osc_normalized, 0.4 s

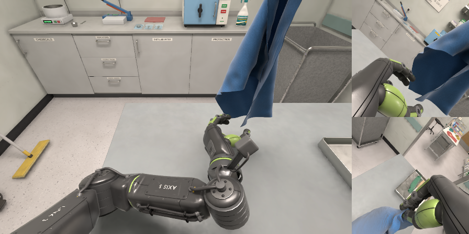R 501 -218 1350, 1 1 -100, 27 -96 -1, 0, tips 15 38 125, 26 47 125, 7 49 127, -10 43 56, -22 42 51. L 431 -162 1017, 65 -73 -21, -75 -66 0, 45, tips 15 -17 124, 24 -77 125, 7 -77 125, -10 -40 66, -22 -40 59. Base. Head 0 42. Camera 106 -1 1345, 74 0 -67, 0 -100 0

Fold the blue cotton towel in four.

[0.000, 0.000, 0.000, 0.000, 0.000, 0.000, 0.99, 0.000, 0.000, 0.000, 0.000, 0.000, 0.000, 0.000, 0.000, 0.000, 0.000, 0.000, 0.000, 0.000, 0.000, 0.000, 0.058, -0.065, -0.020, 0.000, 0.000, 0.000, 0.05, 0.000, 0.000, 0.000, 0.000, 0.000, 0.000, 0.000, 0.000, 0.000, 0.000, 0.000, 0.000, 0.000, 0.000, 0.000, 0.000, 0.000, 0.000, 0.000, 0.000]
